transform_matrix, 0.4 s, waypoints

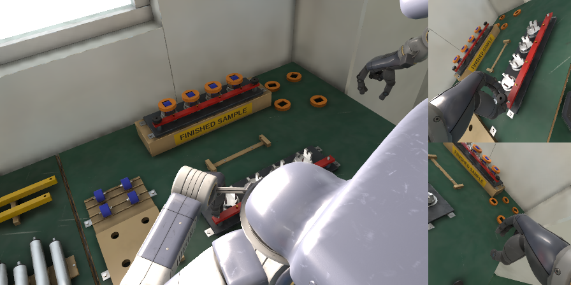R 423 -401 154, -1 1 -100, 97 24 0, 40, tips 14 19 124, 23 74 126, 7 74 126, -10 40 66, -21 39 60. L 375 168 84, 0 0 -100, -81 59 0, 21, tips 14 -29 124, 24 -65 125, 6 -65 125, -10 -43 56, -22 -42 51. Base. Camera -83 385 760, 66 -33 -68, -51 -86 -8
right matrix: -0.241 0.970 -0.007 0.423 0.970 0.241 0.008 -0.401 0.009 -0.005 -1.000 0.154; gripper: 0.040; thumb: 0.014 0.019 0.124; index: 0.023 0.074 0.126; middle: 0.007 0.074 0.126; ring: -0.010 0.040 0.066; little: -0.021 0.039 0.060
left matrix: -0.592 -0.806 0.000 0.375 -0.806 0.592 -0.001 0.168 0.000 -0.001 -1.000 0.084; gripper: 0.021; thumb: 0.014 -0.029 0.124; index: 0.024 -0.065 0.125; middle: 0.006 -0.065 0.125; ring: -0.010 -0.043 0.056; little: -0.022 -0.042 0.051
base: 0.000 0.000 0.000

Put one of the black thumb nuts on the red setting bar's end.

right gripper: 0.039; middle: 0.007 0.075 0.125; little: -0.022 0.040 0.059
left matrix: -0.592 -0.806 0.001 0.375 -0.806 0.592 -0.001 0.169 0.000 -0.002 -1.000 0.065; gripper: 0.006; thumb: 0.015 -0.043 0.120; index: 0.023 -0.058 0.123; middle: 0.006 -0.058 0.122; ring: -0.010 -0.043 0.055; little: -0.021 -0.041 0.052
